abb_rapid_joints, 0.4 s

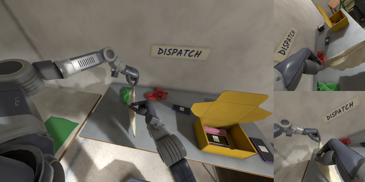R joints -42 5 -3 129 -15 -56 83, 409 86 318, 34 87 -34, 94 -31 14, 0, tips 15 38 126, 17 52 126, 7 45 63, -10 43 56, -22 42 51. L joints 39 104 -96 72 128 -55 -49, 592 123 296, 13 0 -99, -33 94 -4, 0, tips 15 -41 125, 16 -54 126, 6 -45 63, -10 -43 56, -22 -42 51. Torso joints 616. Base. Head 10 42. Camera 116 16 684, 73 13 -67, 17 -98 0
T_ROB_R: MoveAbsJ [-41.7,5.1,-2.6,129.2,-15.5,-56.4,82.6], vmax, fine, tool0;
T_ROB_R: g_MoveTo 0.0;
T_ROB_R: Set_thumb [14.9,38.1,125.6];
T_ROB_R: Set_index [16.5,51.6,125.6];
T_ROB_R: Set_middle [6.6,45.2,62.5];
T_ROB_R: Set_ring [-10.4,42.7,55.9];
T_ROB_R: Set_little [-21.8,41.6,51.1];
T_ROB_L: MoveAbsJ [38.9,104.1,-96.2,71.8,128.1,-54.8,-48.7], vmax, fine, tool0;
T_ROB_L: g_MoveTo 0.0;
T_ROB_L: Set_thumb [14.7,-40.7,124.5];
T_ROB_L: Set_index [16.4,-54.0,125.7];
T_ROB_L: Set_middle [6.5,-45.2,62.8];
T_ROB_L: Set_ring [-10.1,-42.6,55.7];
T_ROB_L: Set_little [-21.9,-41.9,51.1];
Set_torso [616.5];
Set_base [0.0,0.0,0.0];
Set_head [10.0,42.1];

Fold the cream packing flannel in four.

T_ROB_R: MoveAbsJ [-41.7,5.0,-2.6,129.2,-15.4,-56.3,82.5], vmax, fine, tool0;
T_ROB_R: Set_thumb [15.5,54.1,120.3];
T_ROB_R: Set_index [18.5,38.8,120.6];
T_ROB_R: Set_middle [6.6,45.0,63.1];
T_ROB_R: Set_ring [-10.6,43.1,55.6];
T_ROB_R: Set_little [-21.2,40.9,51.7];
T_ROB_L: Set_thumb [15.6,-52.2,120.3];
T_ROB_L: Set_index [17.7,-42.7,121.5];
T_ROB_L: Set_middle [6.5,-45.1,62.7];
T_ROB_L: Set_ring [-10.6,-42.2,56.0];
T_ROB_L: Set_little [-21.2,-41.0,51.7];
